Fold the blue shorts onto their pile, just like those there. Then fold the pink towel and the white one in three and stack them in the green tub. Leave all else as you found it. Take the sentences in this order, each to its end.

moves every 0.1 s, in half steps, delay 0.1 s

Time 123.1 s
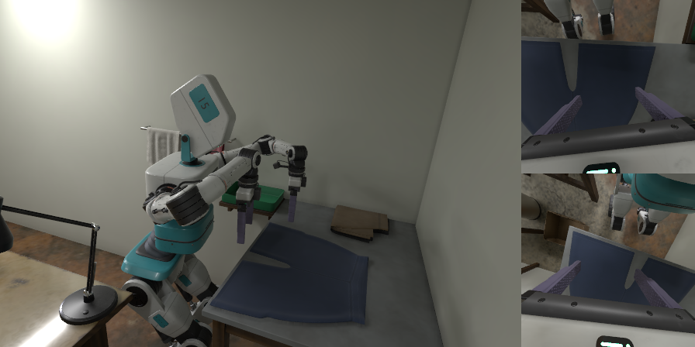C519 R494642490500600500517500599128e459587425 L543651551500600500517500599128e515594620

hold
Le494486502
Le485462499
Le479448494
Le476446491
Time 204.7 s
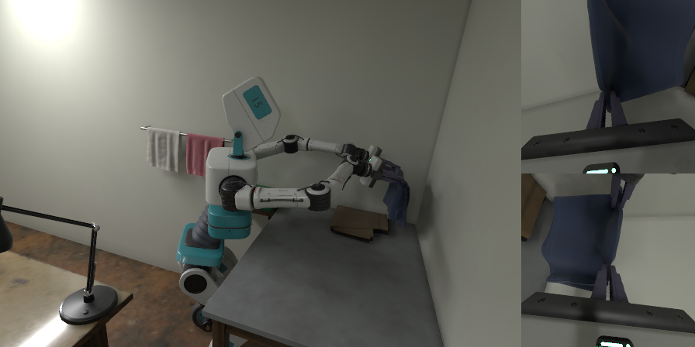C519 R663614572595527514528404493007e557610502 L679614616596529496471596504011e547598652

hold
hold
hold
Le497492499
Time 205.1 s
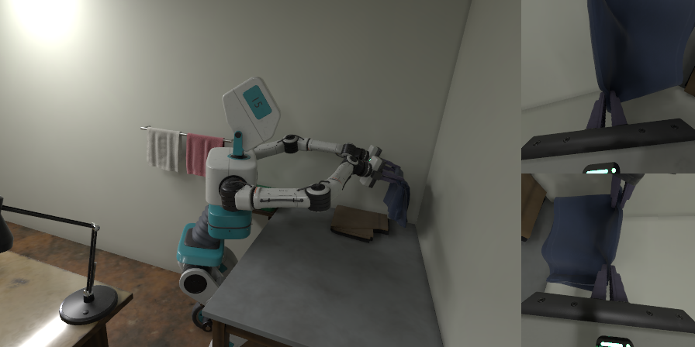C519 R663614572595527514528404493007e557610502 L679614616596529496471596504011e547598652

Le497482492
L499498498e497476486
Le495476485
Le494472481
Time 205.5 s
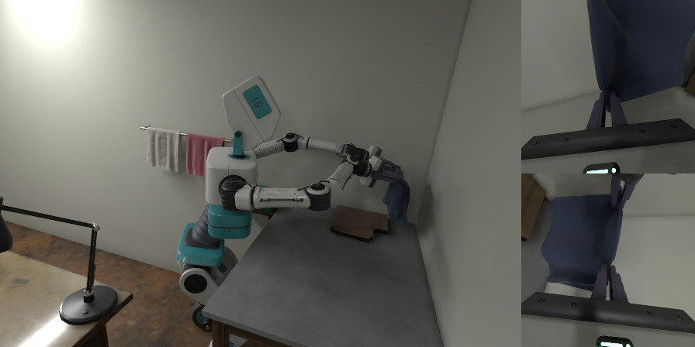C519 R663614572595527514528404493007e557609502 L679614616596529496471596504011e546595651

Le494474481
R498498501 L500498500e493478479
Le494480477
Le494480477
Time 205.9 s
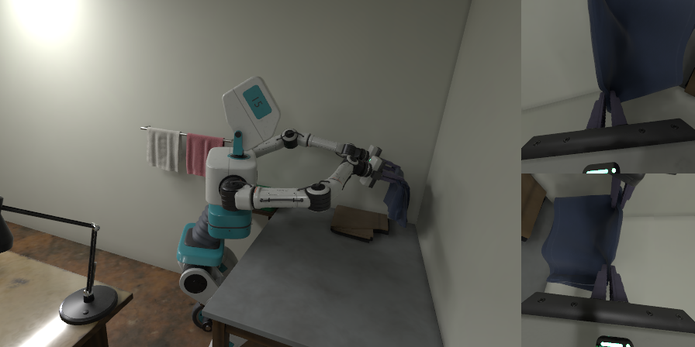C519 R663614572595527514528404493007e557610502 L679614616596529496471596504011e545590647

hold
hold
hold
hold
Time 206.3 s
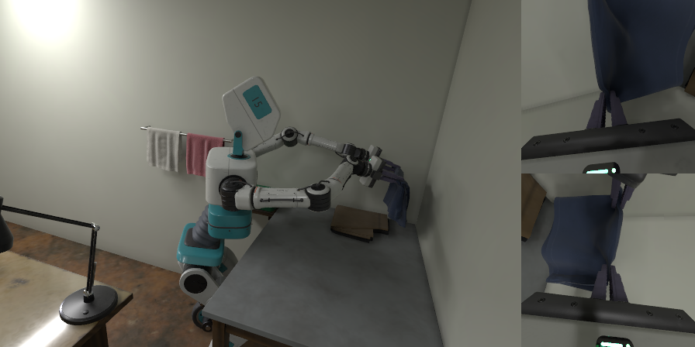C519 R663614572595527514528404493007e557609502 L679614616596529496471596504011e544587644

hold
hold
R503510501 L503510503
R507522502 L508522504e510520503
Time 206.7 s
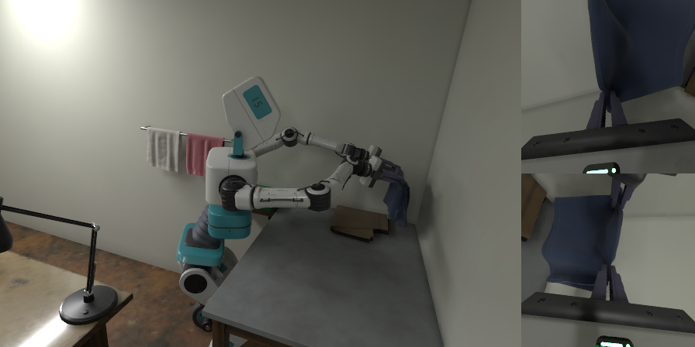C519 R663614572595527514528404493007e557609502 L679614616596529496471596504011e544587644

R510530503499500498500 L510528503e511526507
R509526501 L510528503499498498500e511530509
R509526501 L510526503e511532507
R509526501499500498500 L510526503499500498500e511532507
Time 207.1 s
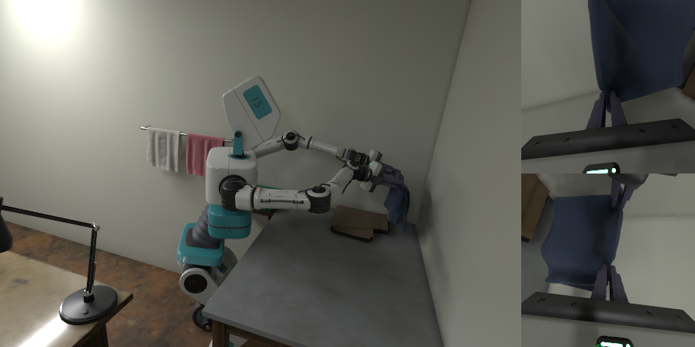C519 R665620572595527514528404493007e557612503 L681621616596529497471596504011e546592645

R508528504 L510526503e509532508
R506526504501500497500 L508526504499500498500e509532508
R498528505 L499528504e506526517
R489528506501500502500 L489530506500500500500e501516527
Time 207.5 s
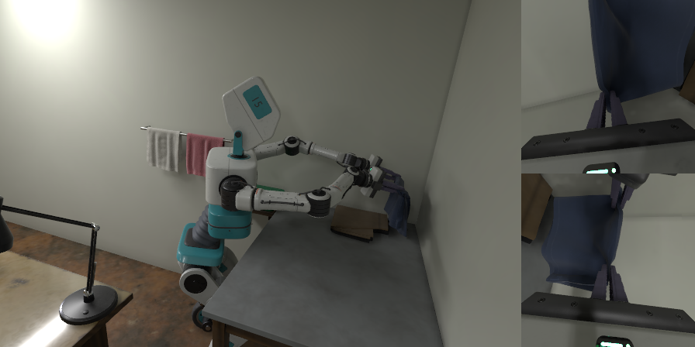C519 R667627573596526514527404493007e558616504 L682627617596528496472596503011e548599647

R483528506 L484528508501500502500e497506528
R481528506501500502500 L484528508501500504500e497502522
R483530506501500504500 L484530508501500504500
R484530508 L484530508501500504500
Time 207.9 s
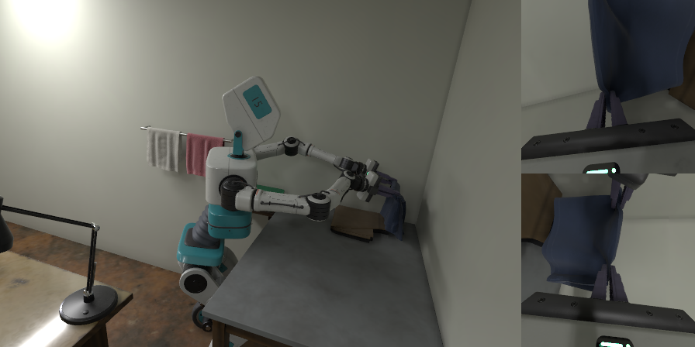C519 R663633575595528514529405492007e558619503 L679633619595530496470595504011e548601652

R484530508501500502500 L484530508
R483528506501500504500 L482530508501500504500
R479524507501500504500 L478524510499500504500
R474518511501500504500 L474516511499500504500
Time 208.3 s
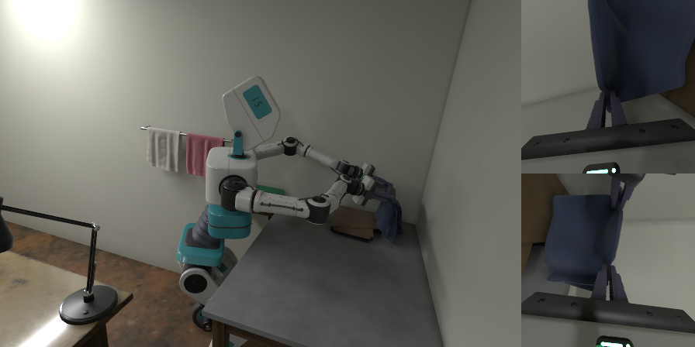C519 R660640576594530514532406492007e558622502 L675640620595532496468595505011e547602657

R470514510499500504500 L472514510501500504500
R470514510501500504500 L472514512502500506500
R472514512501500504500 L472514512
R472514512502500506500 L470516512501500504500
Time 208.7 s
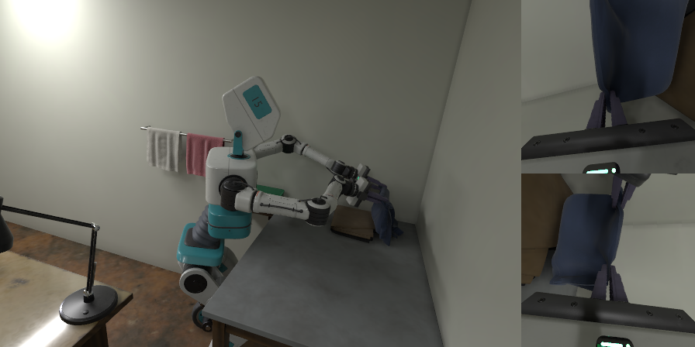C519 R653643578593533515534407491007e557623501 L669643623593535496465593505011e545601663

R470514512502500506500 L470516512500498506500
R472514510501500504500 L474512511
R483508506 L486508507501500502500
hold
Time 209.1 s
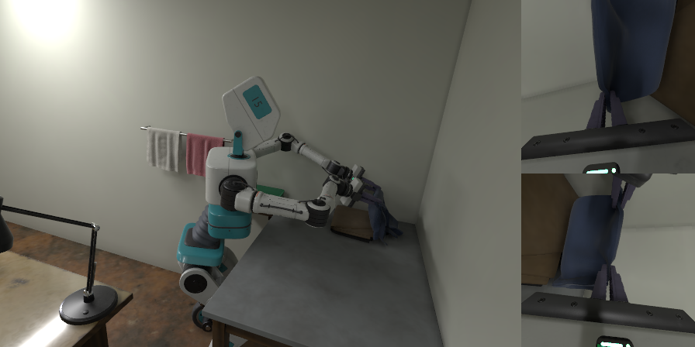C519 R647646581592536515538408490007e557624501 L663646625592538497462592505011e542600669

hold
hold
hold
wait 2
Le499488492
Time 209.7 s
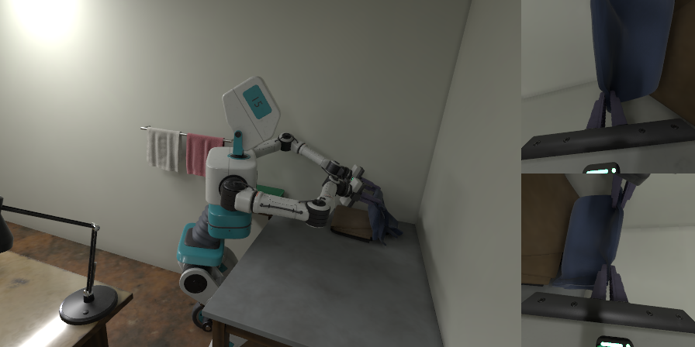C519 R647646581592536515538408490007e557624501 L663646625592538497462592505011e542600669

Le498470482
Le497460473
Le497458467
Le497460465
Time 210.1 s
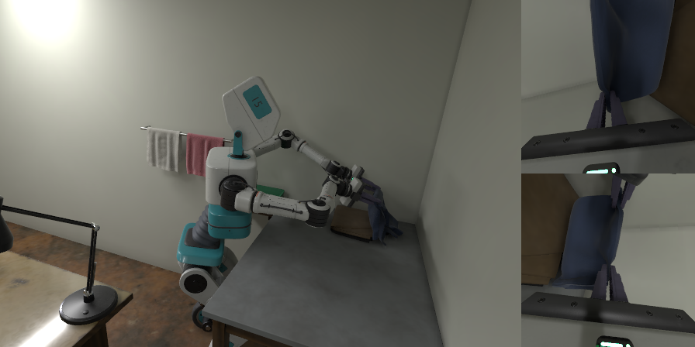C519 R647646581592536515538408490007e557624501 L663646625592538496462592505011e542595666

L500500500e496462463
Le495466461
hold
Le496486482
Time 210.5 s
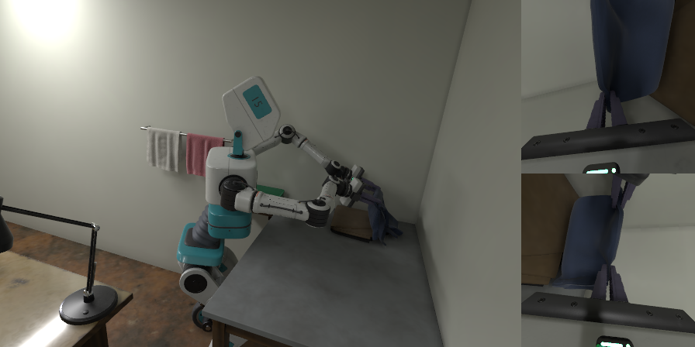C519 R647646581592536515538408490007e557624501 L663646625592538496462592505011e541587658

hold
hold
R500500500
hold
R498502501 L498500501501500502500
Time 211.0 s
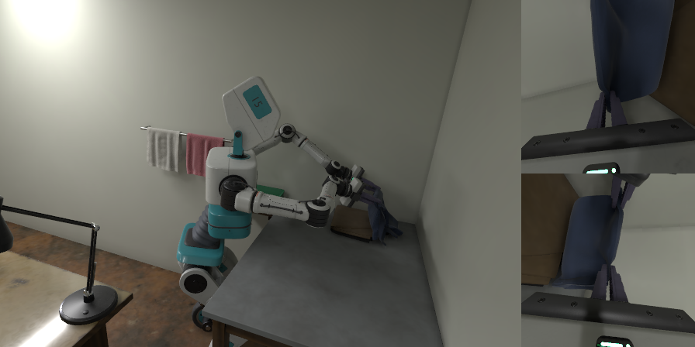C519 R647646581592536515538408490007e557624501 L663646625592538497462592505011e541585656

R483510506501500504500 L484508508501500504500e495498516
R466518512503500508500 L468518513503500508500e489500536
R461522516501500508500 L461524516501500508500e487502542
R463524515501500508500 L461524516501500508500e488502540
